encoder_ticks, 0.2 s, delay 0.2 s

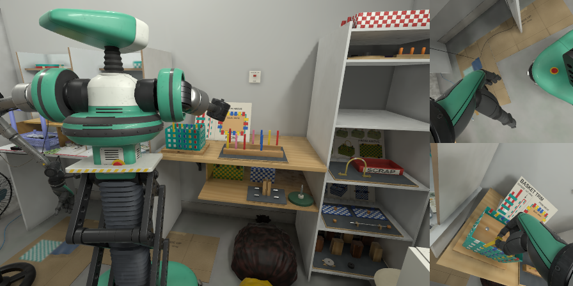R joints 71 37 -60 111 36 -99 73, 536 -120 1025, 7 0 -100, 96 -29 6, 0, tips 15 39 124, 16 56 125, 7 46 62, -10 43 56, -22 41 51. L joints 57 83 -125 113 -159 30 -106, 146 365 639, -50 1 -87, -87 0 50, 96, tips 15 12 123, 21 -106 124, 4 -106 125, -13 -107 122, -28 -104 102. Torso joints 279. Base. Camera -808 -331 1281, 95 -3 -30, -3 -100 0
2852,2474,1361,3312,2452,918,2875,0,15,39,124,16,56,125,7,46,62,-10,43,56,-22,41,51,2701,2998,627,3338,243,2394,846,96,15,12,123,21,-106,124,4,-106,125,-13,-107,122,-28,-104,102,279,0,0,2048

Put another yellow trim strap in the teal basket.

2799,2487,1318,3304,2399,983,2904,0,16,48,120,18,45,121,7,45,62,-10,43,55,-21,41,52,2701,2998,627,3338,243,2394,846,96,15,12,123,21,-106,124,4,-106,125,-13,-107,122,-28,-104,102,279,0,0,2048
